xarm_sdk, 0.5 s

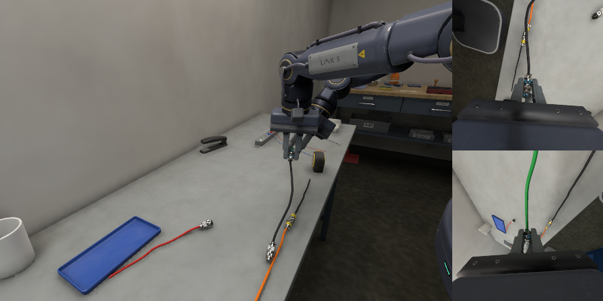R 551 5 1007, 31 58 -76, -83 -22 -51, 14. L 544 44 1012, 3 -12 -99, 97 25 0, 17. Camera 380 627 1275, 49 -78 -40, -85 -53 -2
right.set_servo_cartesian([551.2, 4.9, 1006.8, -146.2, 24.4, -59.8])
right.set_gripper_position(108)
left.set_servo_cartesian([544.4, 44.1, 1011.6, -179.7, 6.9, 104.4])
left.set_gripper_position(130)

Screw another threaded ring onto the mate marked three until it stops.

right.set_servo_cartesian([551.0, -0.9, 1007.6, -146.6, 24.6, -60.1])
right.set_gripper_position(0)
left.set_servo_cartesian([545.5, 37.9, 1012.3, -179.7, 7.8, 104.2])
left.set_gripper_position(246)
